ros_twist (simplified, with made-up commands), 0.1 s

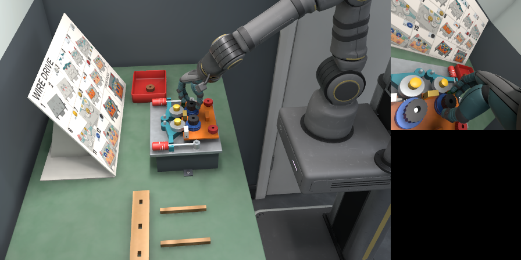R 448 -15 945, -1 1 -100, 66 -76 -1, 34, tips 13 16 105, 20 62 105, 5 62 105. Base. Camera 507 832 1583, -6 -75 -66, -100 8 0

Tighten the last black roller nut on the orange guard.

twist: {linear: {x: -0.002, y: 0.004, z: 0.001}, angular: {x: 0.01, y: -0.02, z: 1.25}}
gripper: {position: 0.035}
thumb: {thumb_x: 0.000, thumb_y: 0.000, thumb_z: 0.000}
index: {index_x: 0.000, index_y: 0.000, index_z: 0.000}
middle: {middle_x: 0.000, middle_y: 0.000, middle_z: 0.000}
cmd_vel: {linear: {x: 0.000, y: 0.000}, angular: {z: 0.00}}
